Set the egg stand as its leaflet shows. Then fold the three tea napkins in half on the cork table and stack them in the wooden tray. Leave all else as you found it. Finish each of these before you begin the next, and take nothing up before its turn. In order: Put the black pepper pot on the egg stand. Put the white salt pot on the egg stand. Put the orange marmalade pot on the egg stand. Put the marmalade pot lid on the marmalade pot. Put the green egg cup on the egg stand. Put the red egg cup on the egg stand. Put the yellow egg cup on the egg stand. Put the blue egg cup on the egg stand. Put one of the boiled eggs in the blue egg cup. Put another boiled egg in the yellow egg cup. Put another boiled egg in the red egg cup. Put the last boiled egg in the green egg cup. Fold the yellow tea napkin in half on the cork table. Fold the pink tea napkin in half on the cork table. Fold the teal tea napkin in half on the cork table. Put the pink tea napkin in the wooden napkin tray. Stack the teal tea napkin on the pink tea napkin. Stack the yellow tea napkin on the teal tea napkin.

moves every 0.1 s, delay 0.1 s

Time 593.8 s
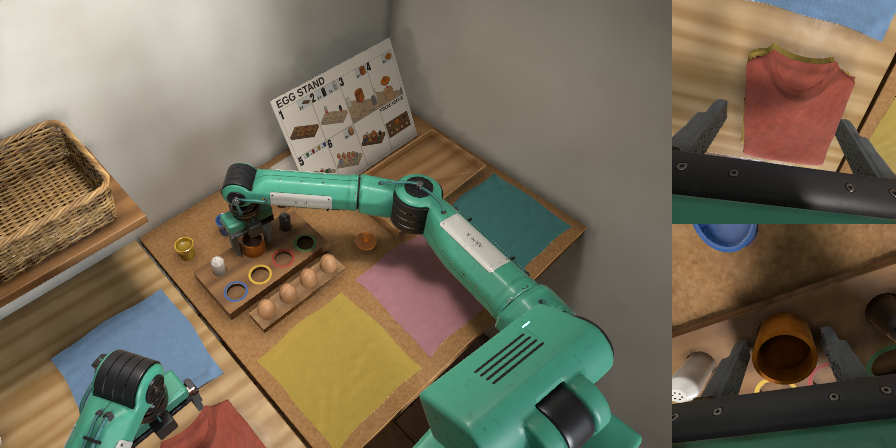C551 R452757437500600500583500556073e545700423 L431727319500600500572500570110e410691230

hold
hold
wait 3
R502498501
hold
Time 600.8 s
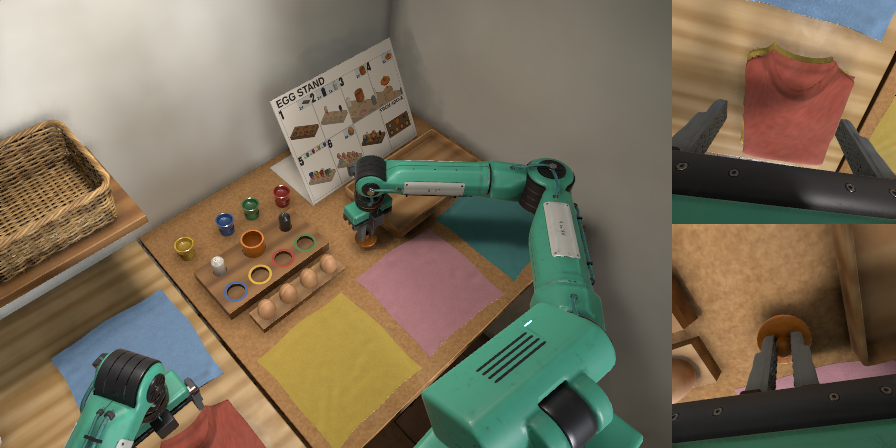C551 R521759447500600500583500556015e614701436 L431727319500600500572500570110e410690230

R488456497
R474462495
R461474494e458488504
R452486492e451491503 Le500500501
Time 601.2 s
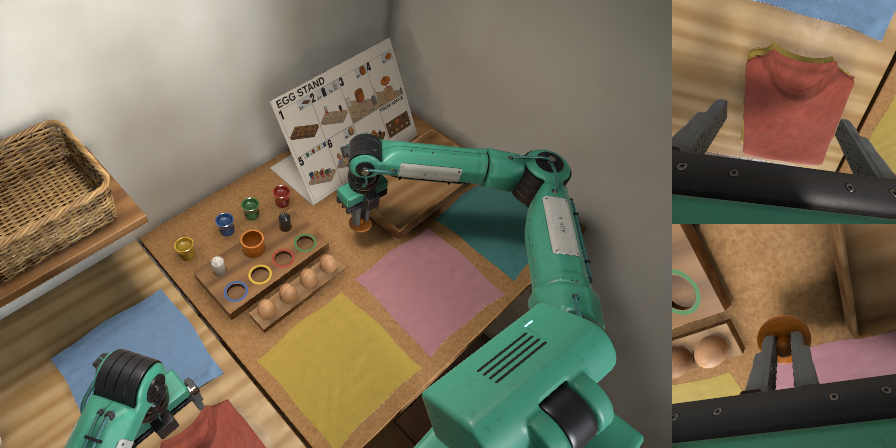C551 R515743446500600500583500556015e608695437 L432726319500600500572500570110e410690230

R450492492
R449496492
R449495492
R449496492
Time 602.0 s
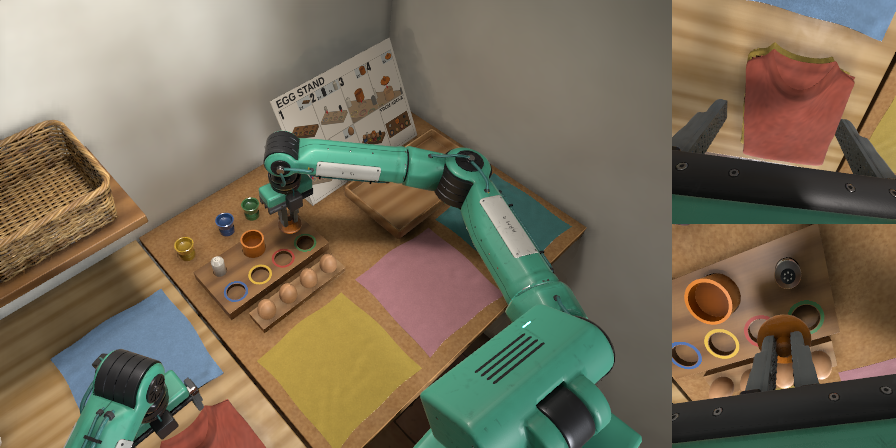C551 R473738440501600499583500556015e565691433 L431727319500600500572500570110e410690230

R464500495
R472505497
R479508499
R486507500
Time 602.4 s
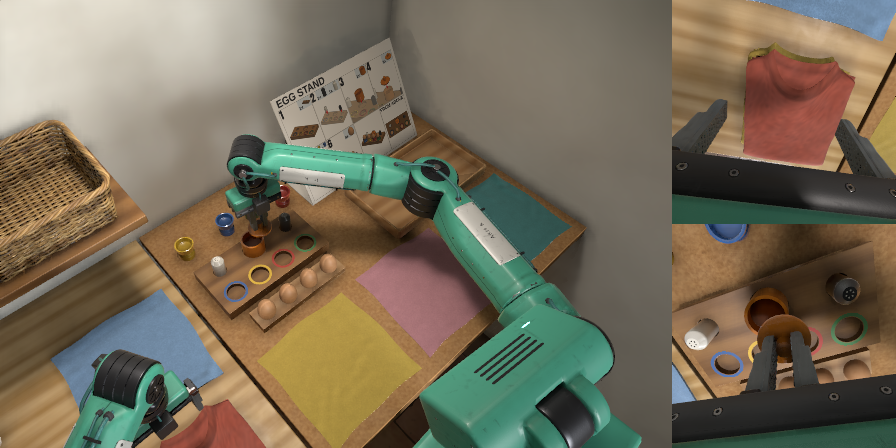C551 R457738437501600500583500556015e549691425 L431727319500600500572500570110e410690230

R492505500
hold
R501500500
hold
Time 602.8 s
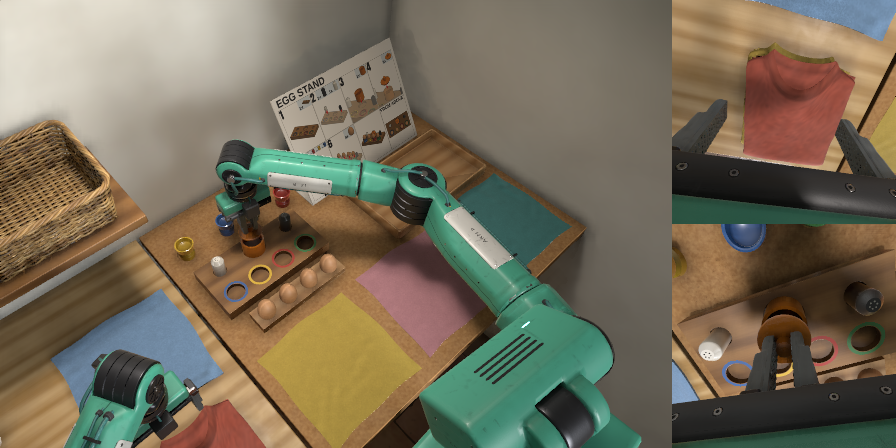C551 R452741437500600500583500556015e544692423 L431727319500600500572500570110e410690230

R501499500
hold
R501503499
R502506499
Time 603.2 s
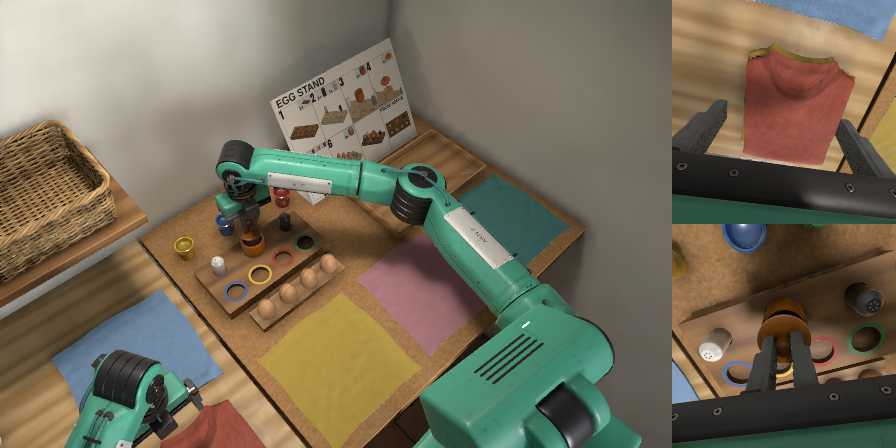C551 R452741437500600500583500556015e544692422 L431727319500600500572500570110e410690230

R502508500
R501508500
R501509500
R502509499
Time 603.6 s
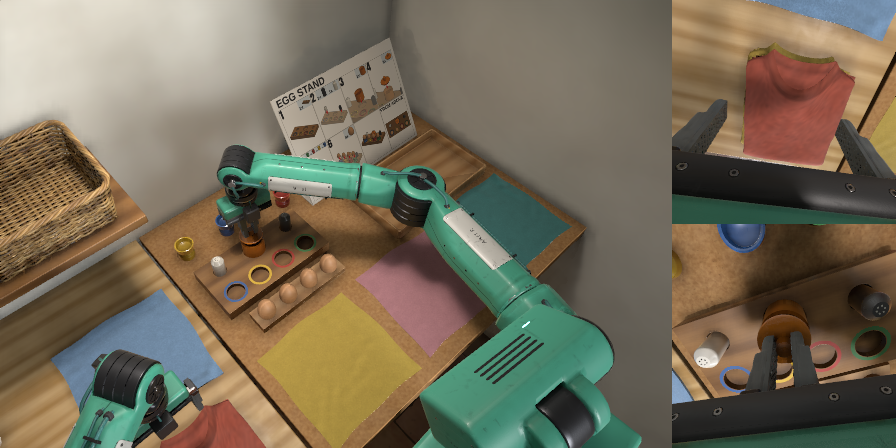C551 R452745437500600500583500556015e544694423 L431727319500600500572500570110e410690230

R502508500
R502506500
hold
hold
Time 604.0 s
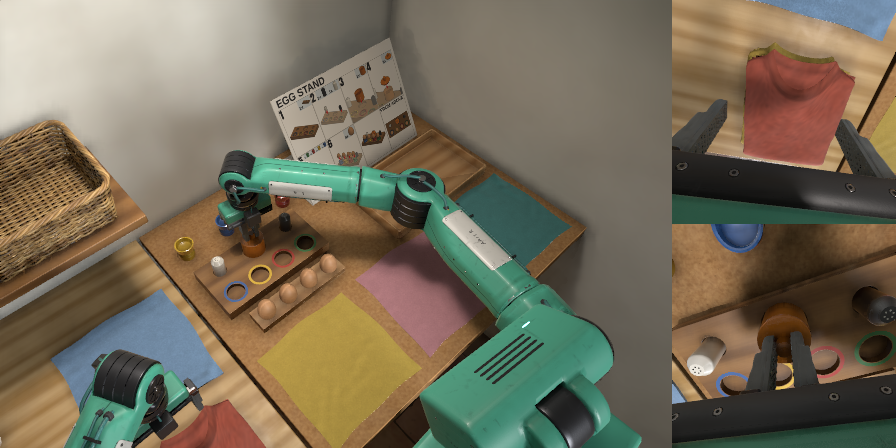C551 R452748437500600500583500556015e544695423 L431727319500600500572500570110e410690230

hold
hold
hold
R502499500
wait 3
R502500500500500500519
hold
hold
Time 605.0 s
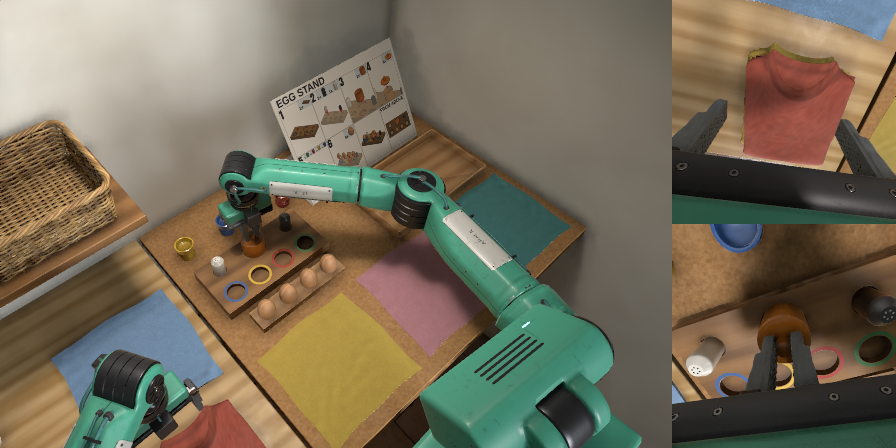C551 R452748437500600500583500556018e545696423 L431727319500600500572500570110e410690230

hold
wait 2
R501493499
R501486500500500501503
R501477503501500501500
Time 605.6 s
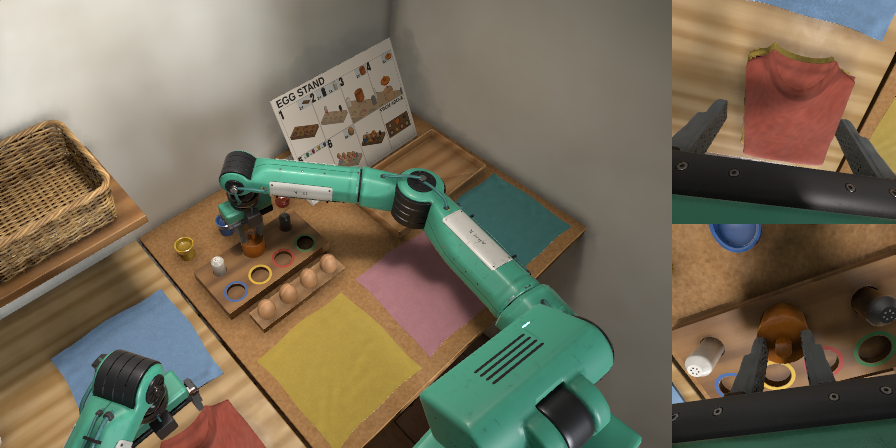C551 R452748437500600500583500556034e545695423 L431727319500600500572500570110e410690230

R501475509503500502510
R498483520506500504500
R497495533509500506512
R495502543511500507500
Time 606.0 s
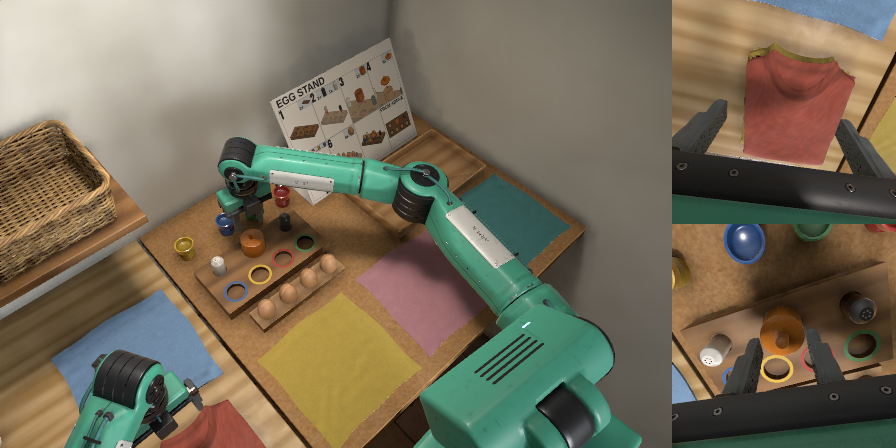C551 R451740443496600506583500556054e546691423 L431727319500600500572500570110e410690230

R495505546513500508506
R495508542512500508500
R496511537510500507500
R497514527506500504500
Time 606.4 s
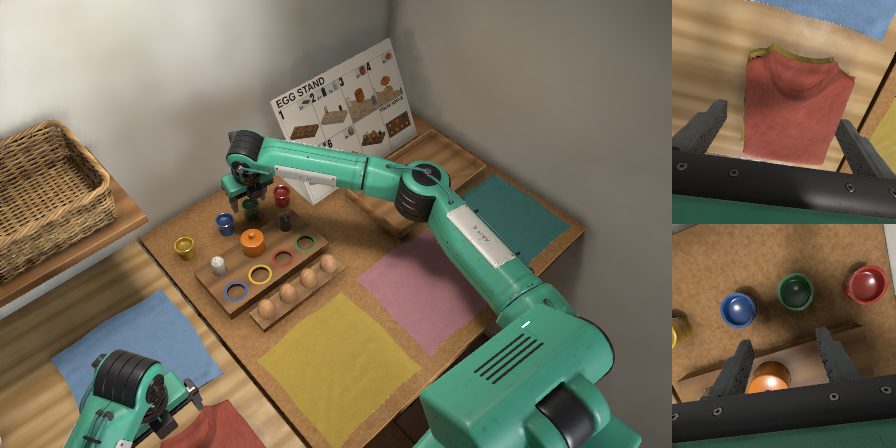C551 R449742459487597520583500556063e547692424 L431727319500600500572500570110e410690230

R499516518503500502500
R500513510
R501509506
hold
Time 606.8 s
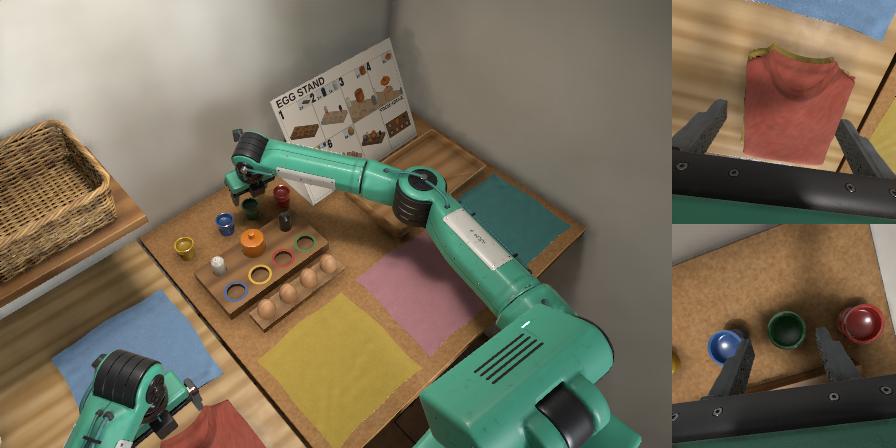C551 R447748468483595526583500556063e545695423 L431727319500600500572500570110e410690230

R501501500
hold
hold
R501503500
R501507501500500500497
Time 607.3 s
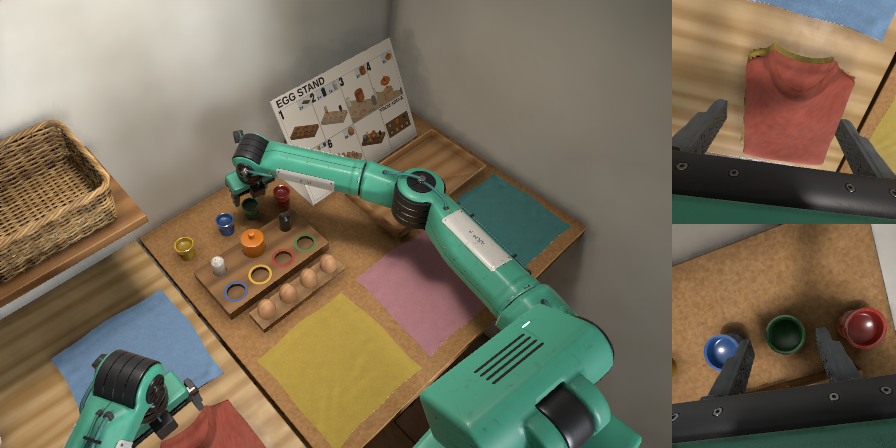C551 R447749469483595526583500556063e545696423 L431727319500600500572500570110e410690230

R501512501
R501515502
R500516502
R500514502
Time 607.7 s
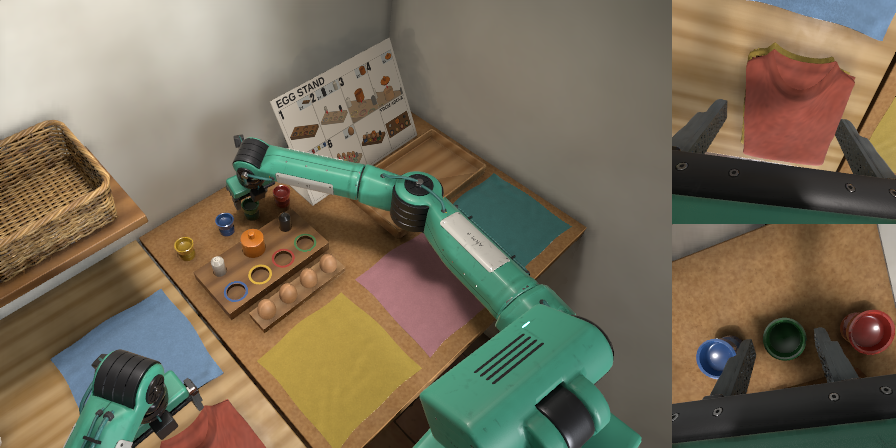C551 R447754470483595526583500556060e544698422 L431727319500600500572500570110e410690230

R500510501
R501506500
hold
R502500500
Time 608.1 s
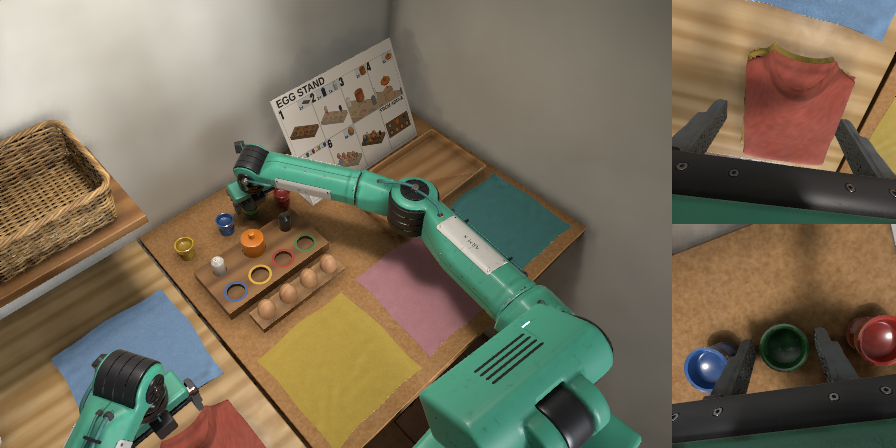C551 R446759470483595526583500556060e543701422 L431727319500600500572500570110e410690230

R502499500500500501493
hold
R502499499500500500493
R501499499
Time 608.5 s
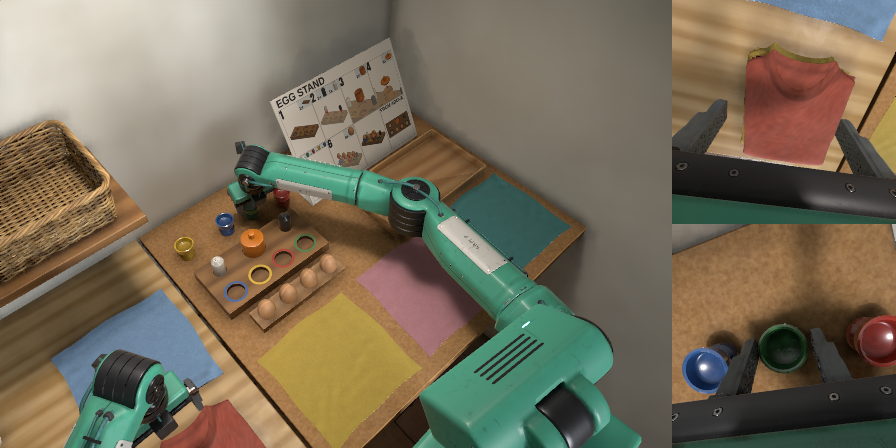C551 R447759471482595526583500556047e543701422 L431727319500600500572500570110e410690230

R501499499500500500493
hold
R502499500500500500493
hold
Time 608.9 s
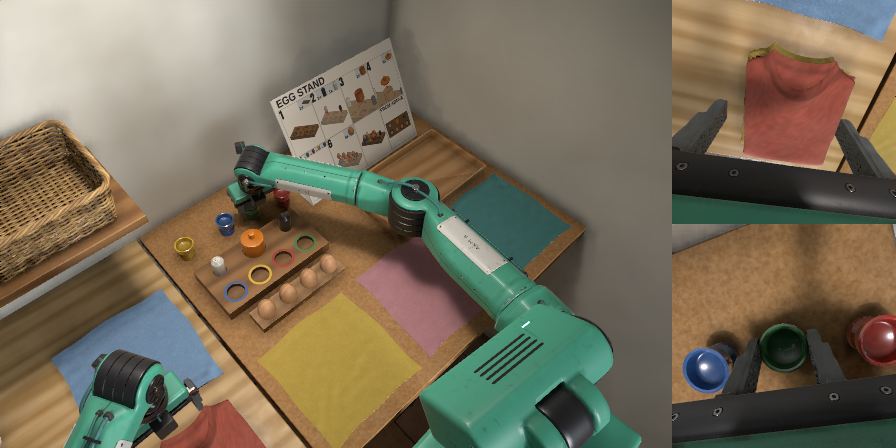C551 R447760470483595526583500556045e543701422 L431727319500600500572500570110e410690230

hold
R502493499
R502486498
R503475498
R503466497
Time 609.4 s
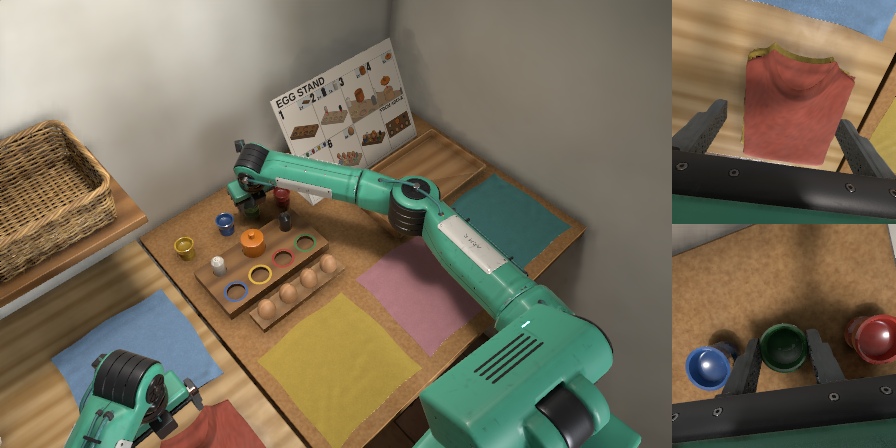C551 R447757470483595526583500556045e544700422 L431727319500600500572500570110e410690230

R505457496
R508453493
R519459486
R530470477
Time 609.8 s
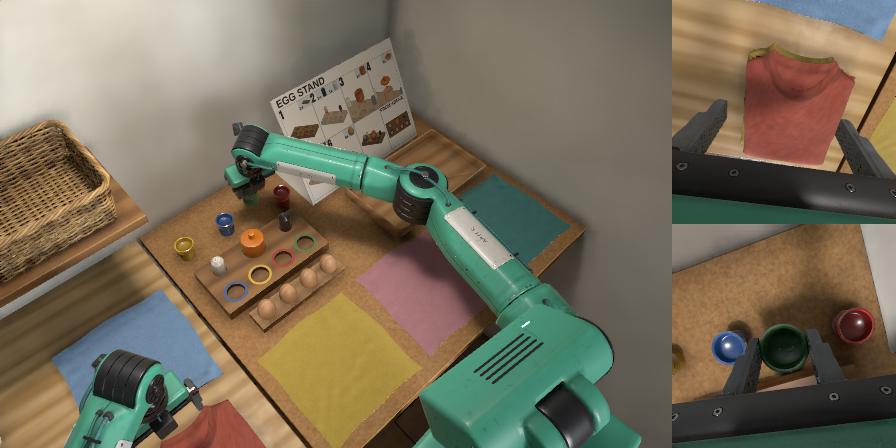C551 R448741469483595526583500556045e546692424 L431727319500600500572500570110e410690230

R539484472
R543494469
R544500467
R543501467
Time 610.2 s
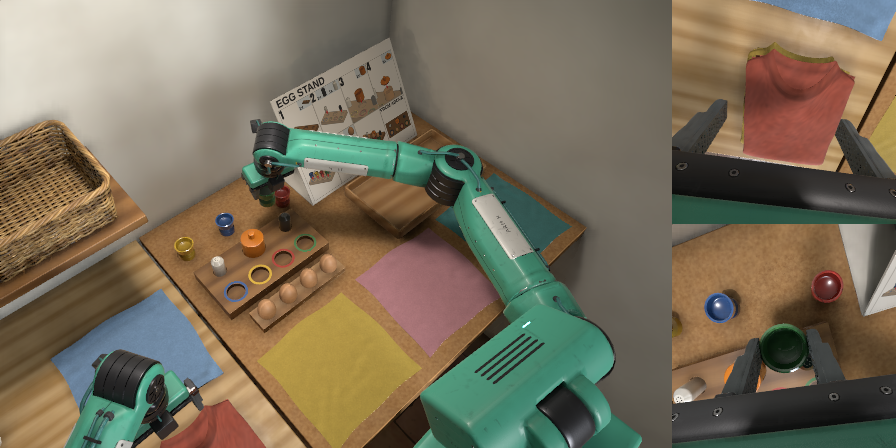C551 R462733458482595526583500556045e565687432 L431726319500600500572500570110e410690230

R541501468
R537504471
R527514479
R517524487
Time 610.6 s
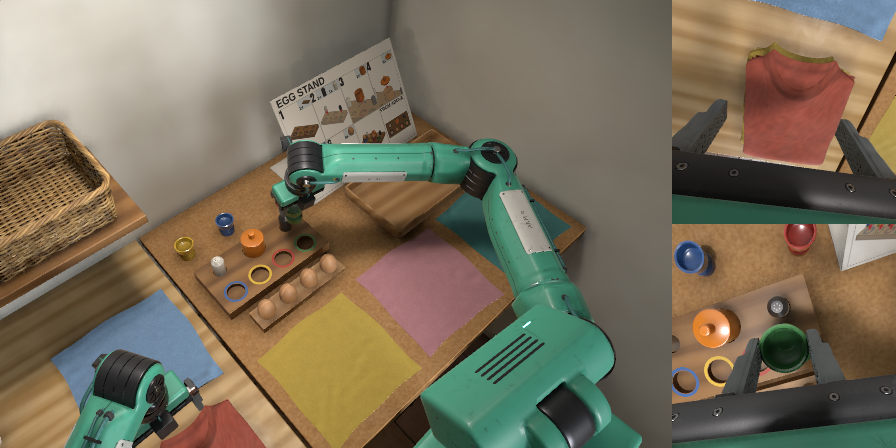C551 R480734444482595526583500556045e584689437 L431726319500600500572500570110e410690230

R508527494
R503524498
R501517499
R501510499
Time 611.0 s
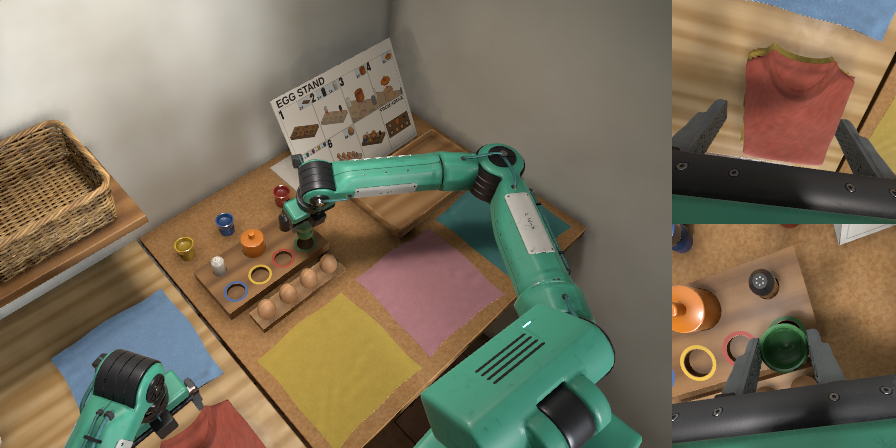C551 R483744442483595526583500556045e586693437 L431727319500600500572500570110e410690230

R501505500
hold
R501499500
hold
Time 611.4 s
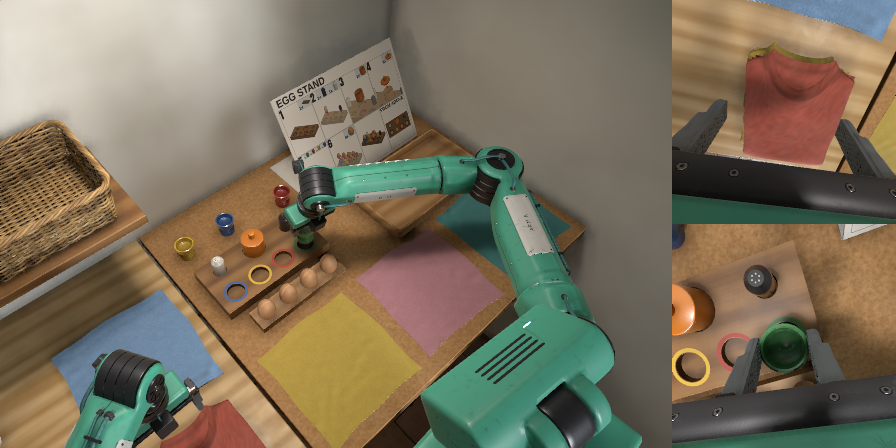C551 R483747442483595526583500556045e586694437 L431727319500600500572500570110e410690230

hold
hold
hold
R500499499
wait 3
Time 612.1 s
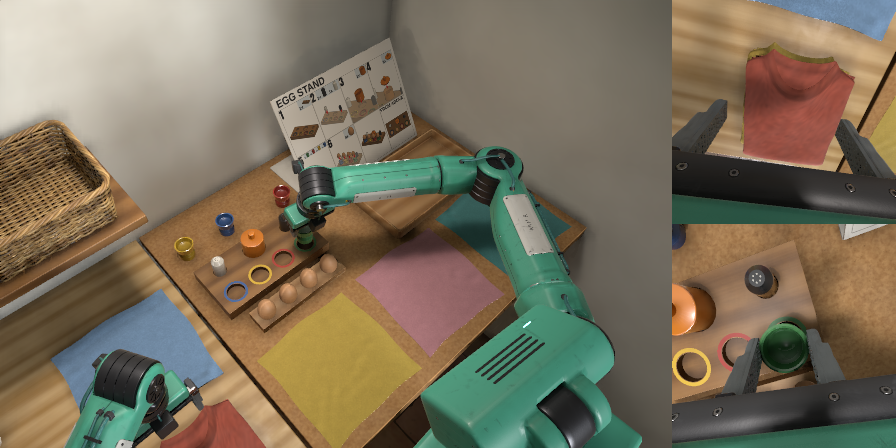C551 R483747442483595526583500556045e586694437 L431727319500600500572500570110e410690230

R501503499
R501507499
R501509500
R501509500
R501510500
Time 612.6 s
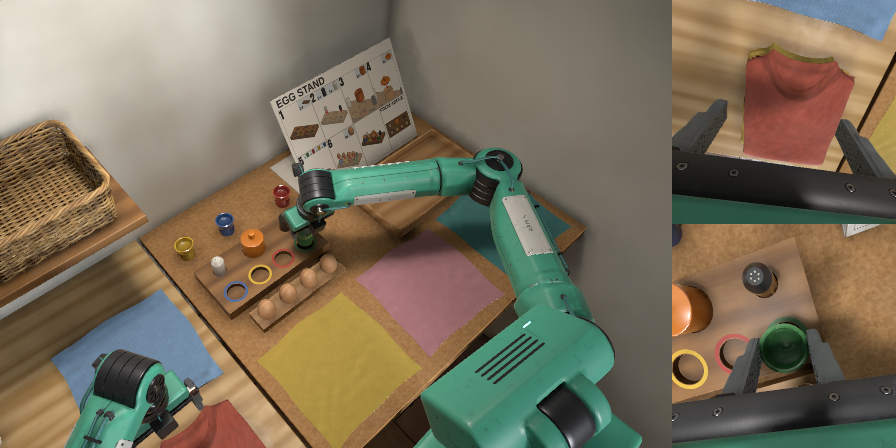C551 R483749442483595526583500556045e586695437 L431727319500600500572500570110e410690230

R501510499
R501508500
R501506500
R501503500
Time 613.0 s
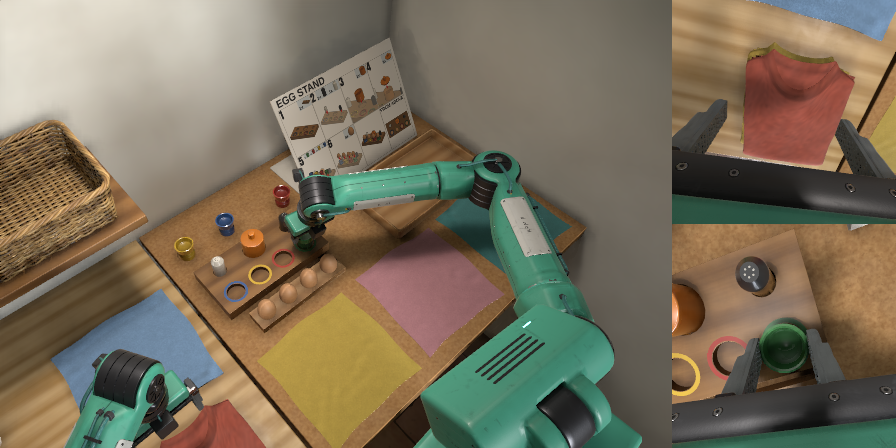C551 R483754442483595526583500556045e586697437 L431727319500600500572500570110e410690230

R501501499
hold
hold
R501501499500500500515
hold
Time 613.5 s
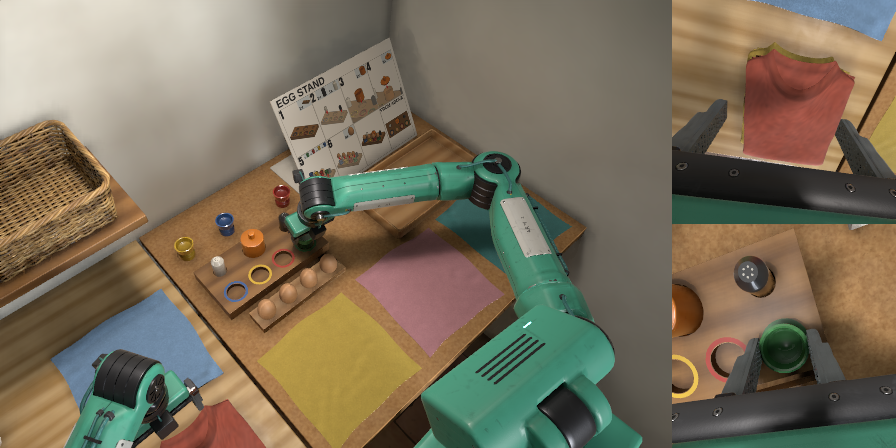C551 R483754442483595526583500556045e586697437 L431727319500600500572500570110e410690230

hold
hold
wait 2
R501493500
R501486500
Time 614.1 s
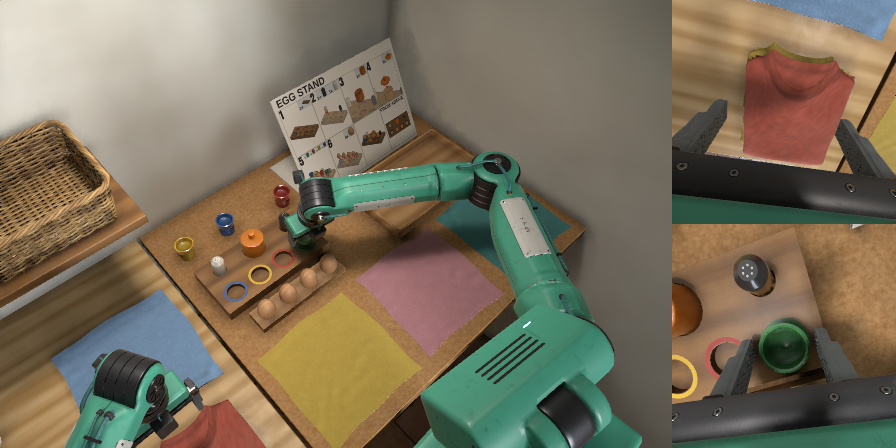C551 R483755442483595526583500556060e586698437 L431727319500600500572500570110e410690230

R501476500
R500470500500501500500
R498470506500505500500e494485499
R495476513500509500500e488486498
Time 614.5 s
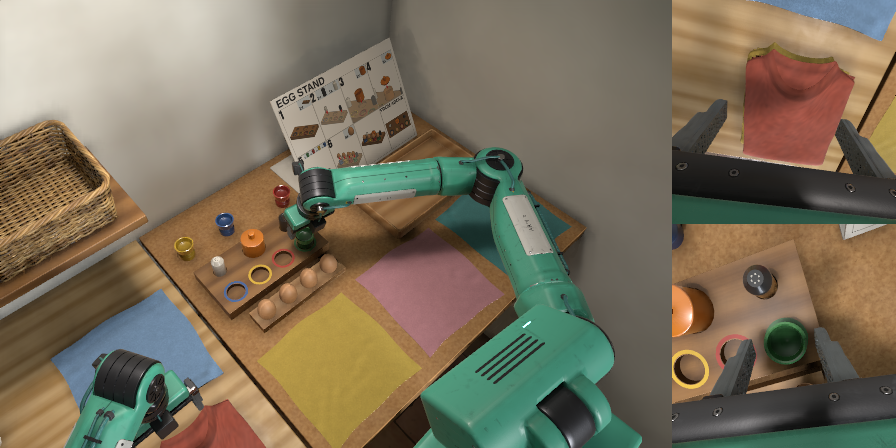C551 R483745443483595526583500555060e585692437 L431726319500600500572500570110e410690230

R492486519500513500500
R490495522500516500500
R489499524500517500500
R490500524500517500500
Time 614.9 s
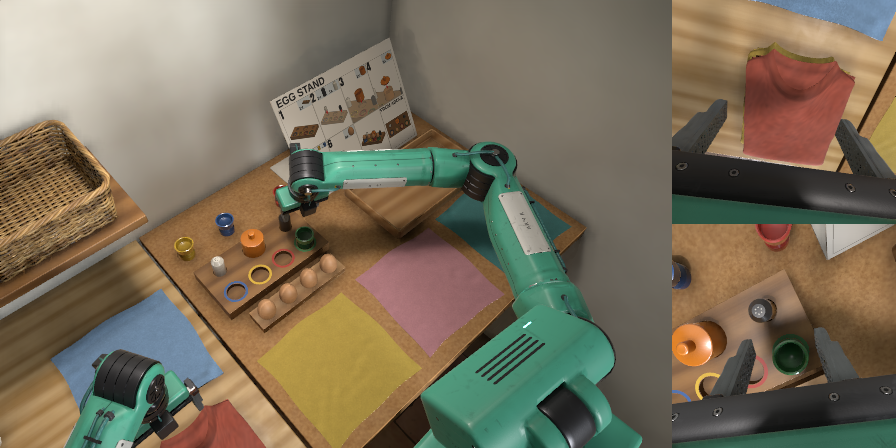C551 R479740451489595529593500537060e578690436 L431727319500600500572500570110e410690230

R490500524500517500500
R490500524501517500500
R490500524501518500500
R489500524501518501500
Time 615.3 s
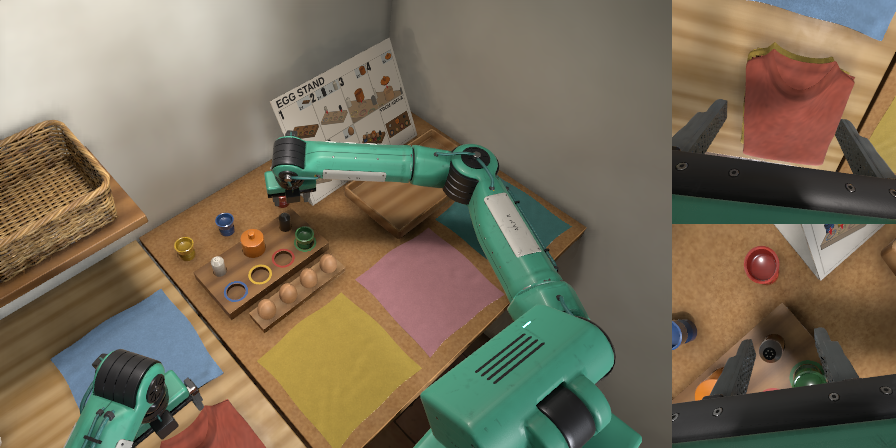C551 R475740460496595530599499516060e570690434 L431726319500600500572500570110e410690230

R489499523500517501500
R490500523500516500500
R491505523501513500500
R493512522501510500500
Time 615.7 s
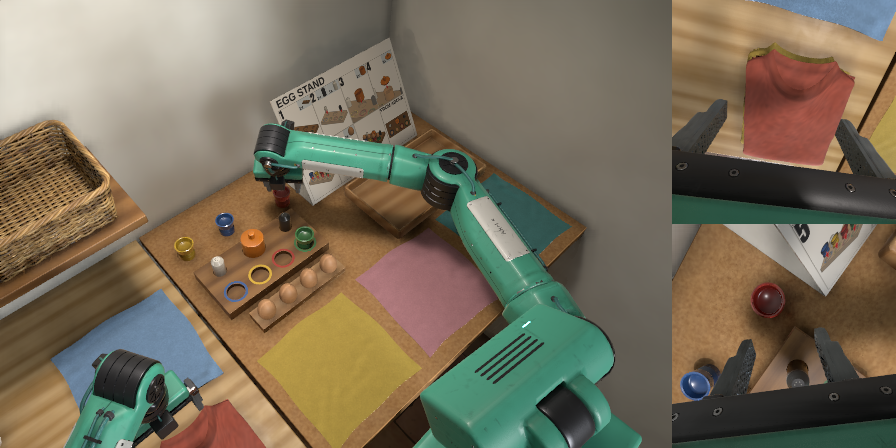C551 R470741470503595530600499491060e559690430 L431727319500600500572500570110e410690230

R495516519501506501500
R497516515
R499513510
R501509506
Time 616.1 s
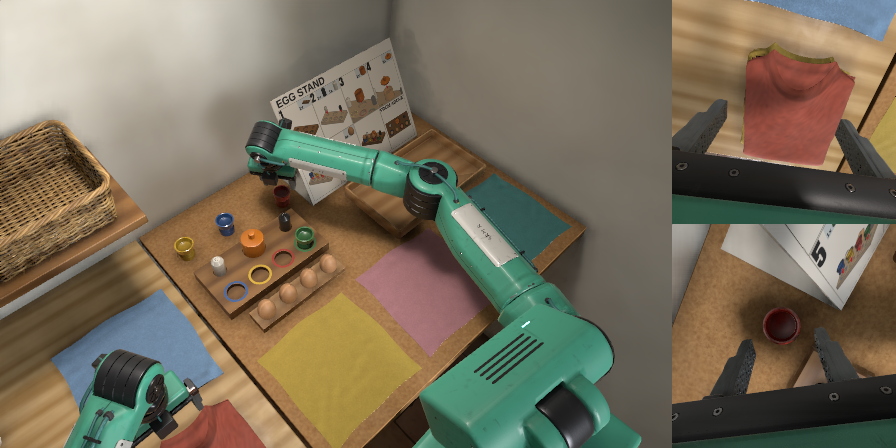C551 R467747478506595530598500481060e550693426 L431727319500600500572500570110e410690230

R501503503500500500500
hold
hold
R501499499
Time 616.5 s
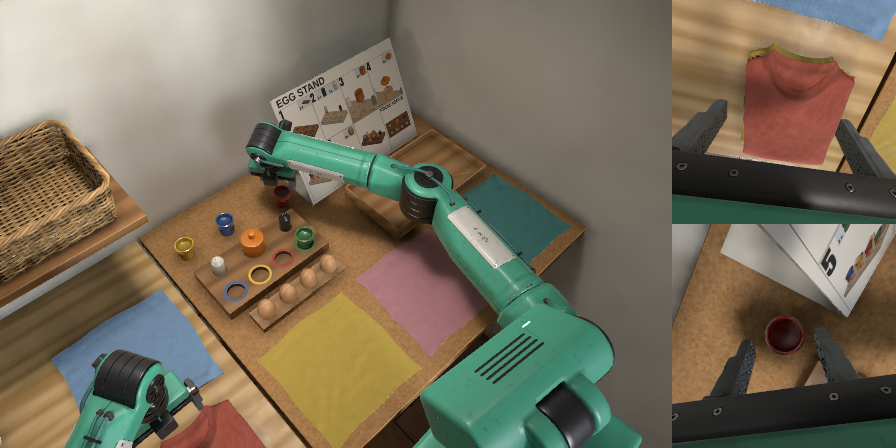C551 R467749480506595530598500481060e549694425 L431727319500600500572500570110e410690230

hold
R501503500
R502508500
R502513501
R502515502500500500497
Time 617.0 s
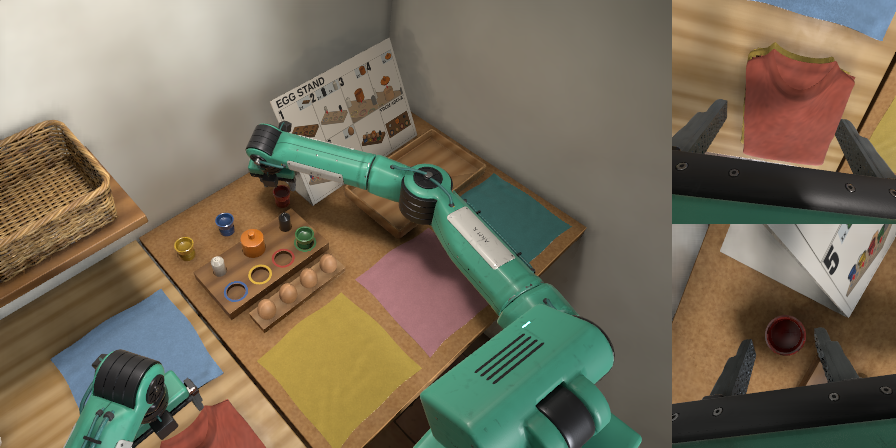C551 R467752480506595530598500481060e549696425 L431727319500600500572500570110e410690230

R501516502
R502514502
R502510501
R502506501
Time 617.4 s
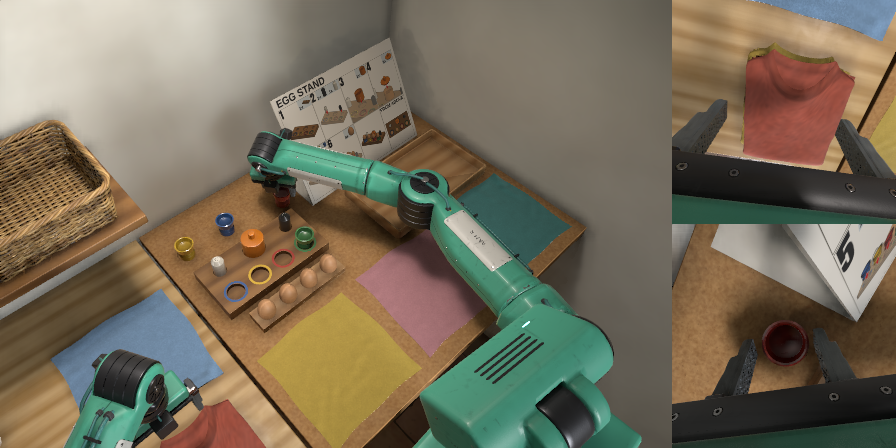C551 R466758481506595530598499481057e548699425 L431727319500600500572500570110e410690230

R502503500
hold
hold
R501498500500500500493
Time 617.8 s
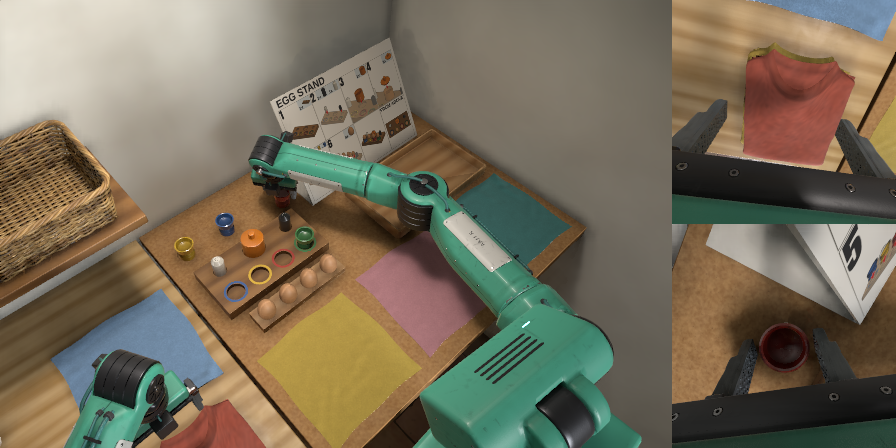C551 R467760482506595530598500481057e548700425 L431727319500600500572500570110e410690230

hold
R501499499500500500493
hold
R502499499500500501493
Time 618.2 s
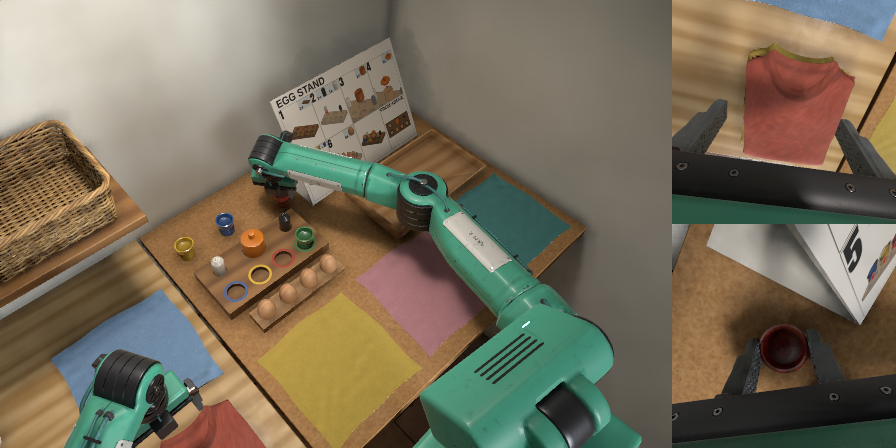C551 R467759482506595530598499481046e548700424 L431727319500600500572500570110e410690230

hold
R502499499500500500500
R501499499
hold
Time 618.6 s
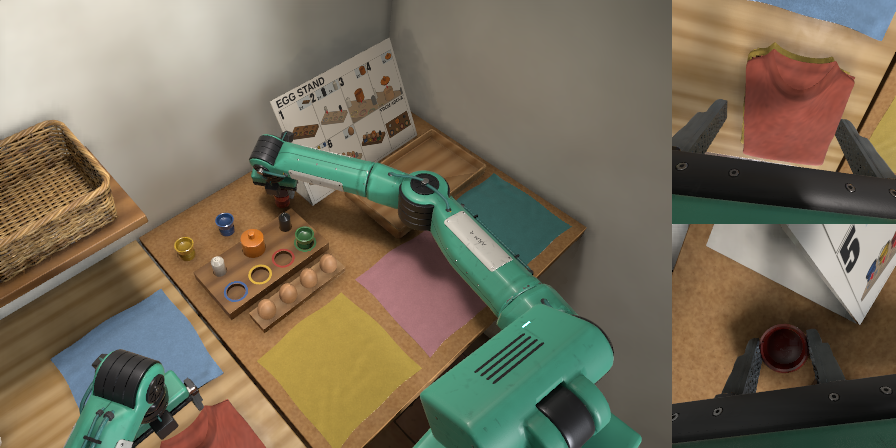C551 R467759482506595530598500481045e548700425 L431727319500600500572500570110e410690230

hold
hold
R501493499
R501486498
R502476497
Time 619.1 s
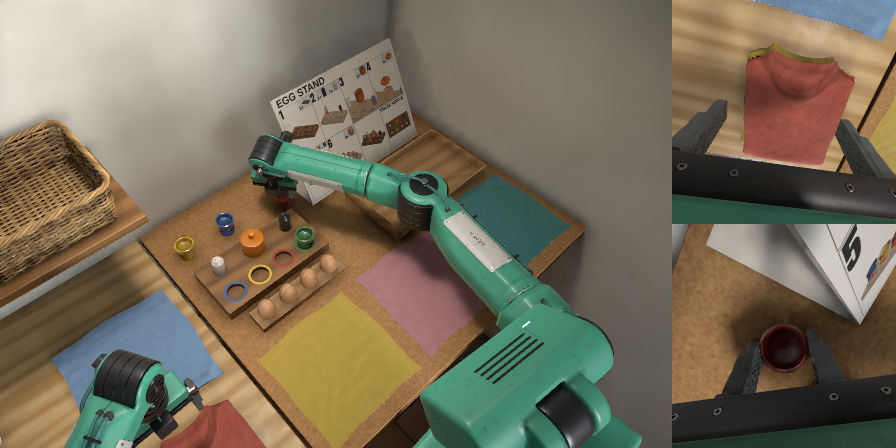C551 R467759481506595530598500481045e548699425 L431727319500600500572500570110e410690230

R502468496
R502457494
R501453490500498500500
R502457479500494500500
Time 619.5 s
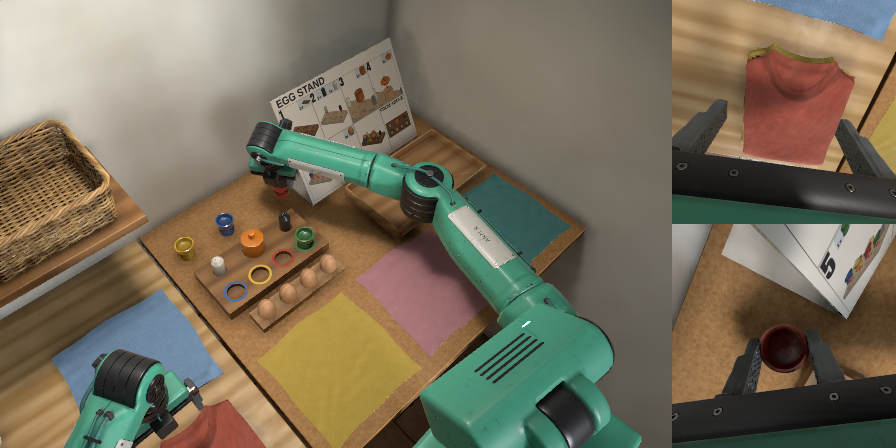C551 R467746480506595530598500481045e550693426 L431727319500600500572500570110e410690230

R504467467500490500500
R505481458500486500500
R505493454500483500500
R505499452499482500500
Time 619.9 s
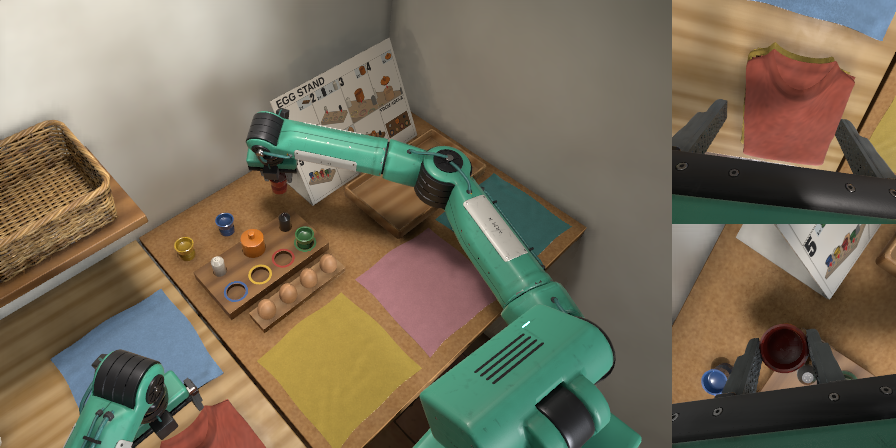C551 R468732468502595532600500495045e558686429 L431727319500600500572500570110e410690230

R505500452499483500500
R505499451499483499500
R505500452500483499500
R504502455500484500500
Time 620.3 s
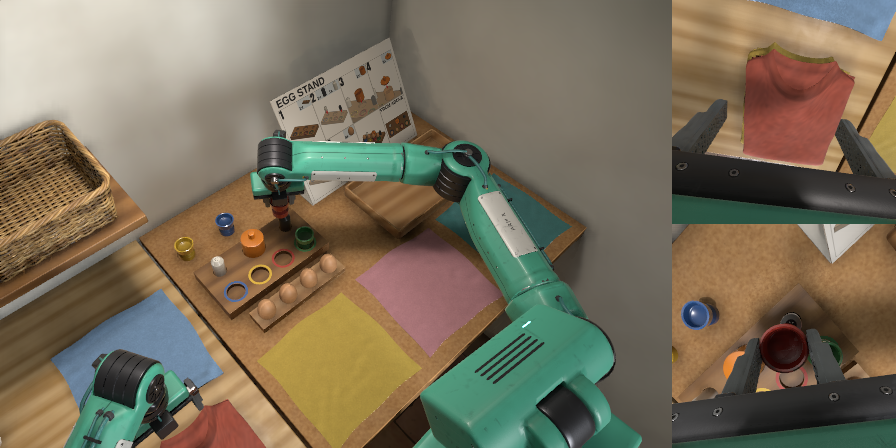C551 R470732446493595531597500523045e567685433 L431727319500600500572500570110e410690230

R503506460499485500500
R502516472499490500500
R501524484499495500500
R500527493
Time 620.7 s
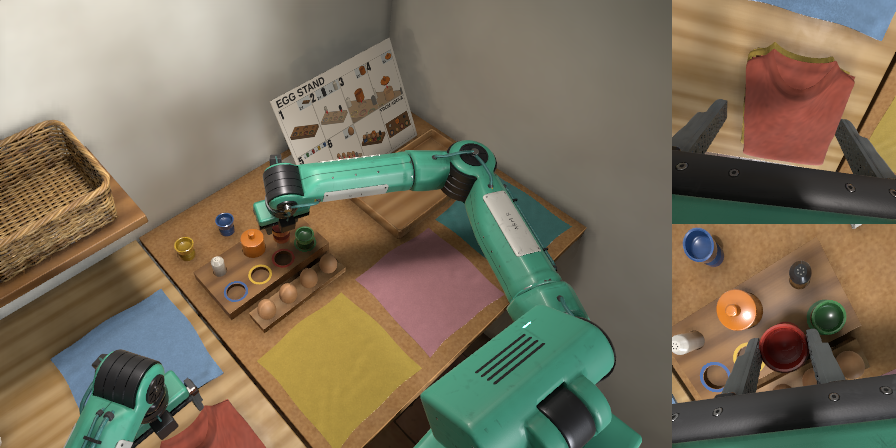C551 R471735432488595529592500539045e569687433 L431726319500600500572500570110e410690230

R500523498500499500500
R501517499
R501511500
hold
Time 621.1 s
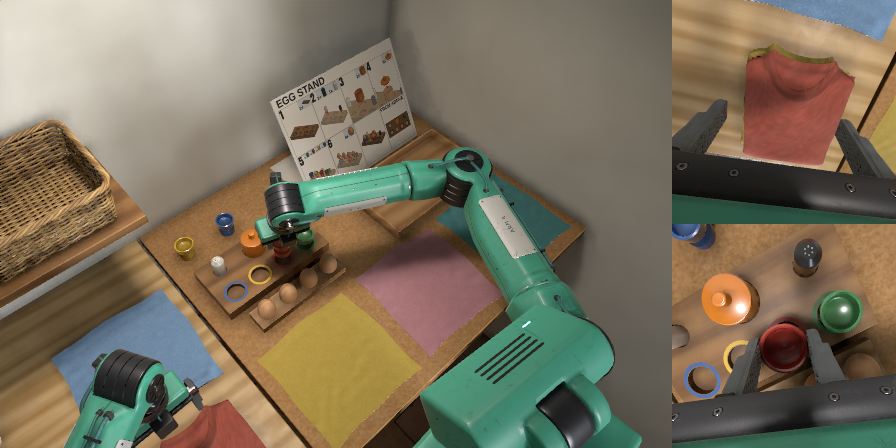C551 R470745431488595529591500541045e569692434 L431727319500600500572500570110e410690230

R501501499
R501499499
hold
hold
R501503500
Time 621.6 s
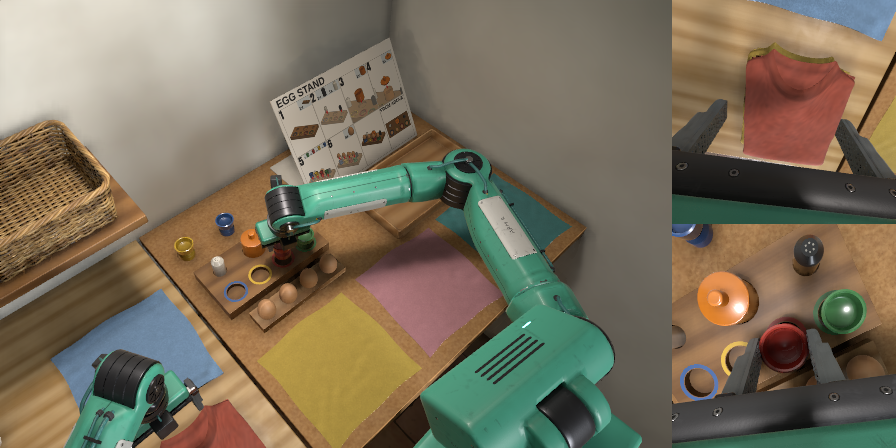C551 R470747430488595529591500541045e569692434 L431727319500600500572500570110e410690230

R501506500
R501509500
R501509500
R501509500
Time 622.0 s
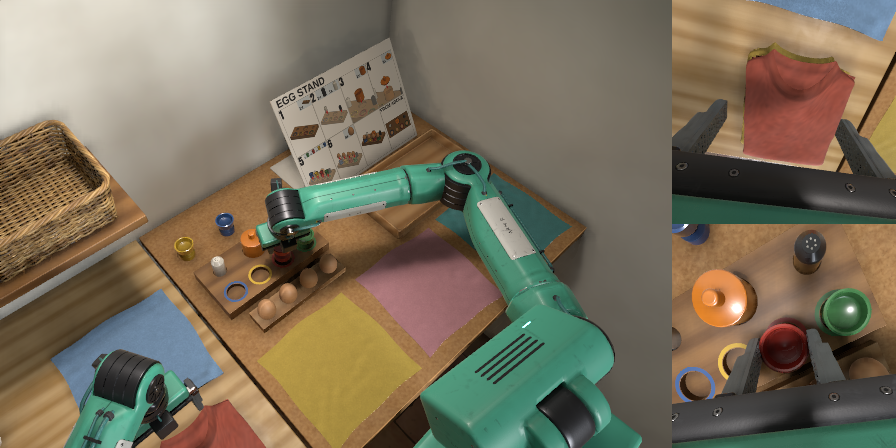C551 R470750431488595528591500541045e569694434 L431727319500600500572500570110e410690230

R501509499
R501508499
R501507499
R501504500
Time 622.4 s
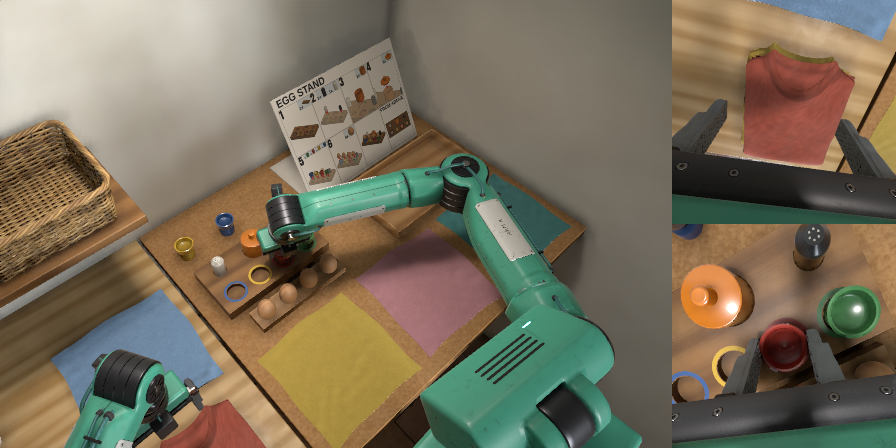C551 R470754430488595529591500541045e569696434 L431727319500600500572500570110e410690230

hold
hold
R501500500500500500513
hold
hold
